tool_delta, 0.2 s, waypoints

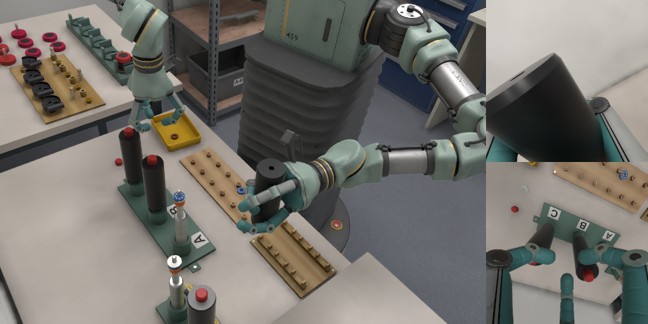R -161 615 751, 0 100 -1, 50 -1 -87, 33, tips 0 -25 133, 21 12 132, -21 12 133. L 36 549 460, -86 0 -50, -50 0 86, 30, tips 0 -14 123, 19 -14 147, -28 -14 147. Base. Camera 871, 5 69 72, 100 -7 0

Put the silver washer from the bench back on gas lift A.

R505438499501501500501t500500500i500500500m500500500 L500500500500499500506t500486487i499515498m497508499
